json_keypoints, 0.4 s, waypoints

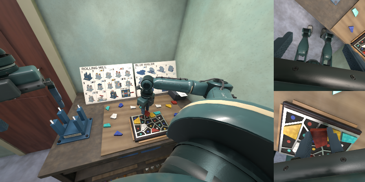R 370 -367 93, 1 0 -100, 12 -99 0, 33. L 414 44 336, 0 0 -100, 0 -100 0, 110. Base. Head -41 35. Camera 96 -58 534, 62 -54 -57, -66 -75 0
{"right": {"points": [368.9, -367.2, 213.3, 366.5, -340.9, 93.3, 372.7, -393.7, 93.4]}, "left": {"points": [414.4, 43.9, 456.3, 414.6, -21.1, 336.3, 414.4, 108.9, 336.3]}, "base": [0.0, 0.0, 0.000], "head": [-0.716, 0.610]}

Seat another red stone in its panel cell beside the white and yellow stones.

{"right": {"points": [342.9, -284.3, 204.5, 347.4, -275.2, 84.5, 338.8, -293.7, 84.5]}, "left": {"points": [414.4, 44.1, 455.9, 414.6, -20.9, 335.9, 414.4, 109.1, 335.9]}, "base": [0.1, 0.0, 0.000]}
